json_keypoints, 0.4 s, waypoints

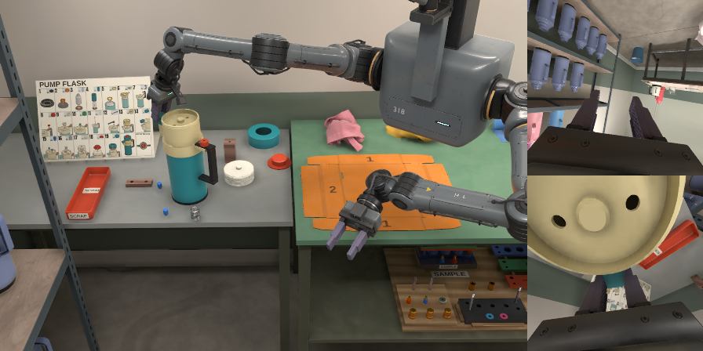R 432 -731 1019, 0 -36 -93, 100 1 0, 29. L 537 19 924, 92 0 -39, 0 100 0, 49. Base. Camera 1463 543 1876, -63 -52 -57, -62 78 -3
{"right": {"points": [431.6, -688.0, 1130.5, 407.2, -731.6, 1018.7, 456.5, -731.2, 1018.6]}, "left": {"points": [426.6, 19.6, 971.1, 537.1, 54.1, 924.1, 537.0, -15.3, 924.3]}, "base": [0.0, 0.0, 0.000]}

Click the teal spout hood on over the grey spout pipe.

{"right": {"points": [431.7, -689.6, 1129.6, 399.7, -730.6, 1016.8, 464.0, -730.0, 1016.7]}, "left": {"points": [426.4, 19.9, 971.1, 536.9, 54.3, 924.2, 536.8, -15.0, 924.3]}}
